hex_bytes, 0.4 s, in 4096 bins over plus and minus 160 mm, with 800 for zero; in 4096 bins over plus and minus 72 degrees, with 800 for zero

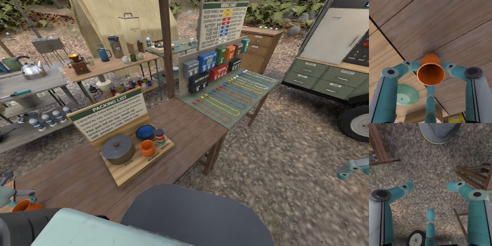R 465 327 112, 0 100 0, -13 0 99, 77, tips 0 -47 147, 41 24 146, -40 23 146. L -664 599 109, 0 100 -1, 71 1 70, 51, tips 0 34 146, 29 -16 146, -30 -17 146. Base. Head 13 45. Camera 673, 0 71 70, 100 0 0

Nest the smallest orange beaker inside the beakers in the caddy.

8008008008008008007398008008008008008008008008007E189C5F07F7807858BE5800800800800800800800800800800800800800800
